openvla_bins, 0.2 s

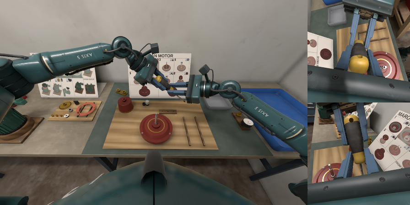R 77 -61 476, -88 -7 47, 29 -86 42, 26. L 42 -79 463, 72 48 50, -28 86 -42, 32. Base. Head 0 45. Camera 1336, 0 -71 -70

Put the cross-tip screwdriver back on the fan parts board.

128 128 128 128 128 128 32 128 128 128 129 129 128 130 128 128 128 128 128
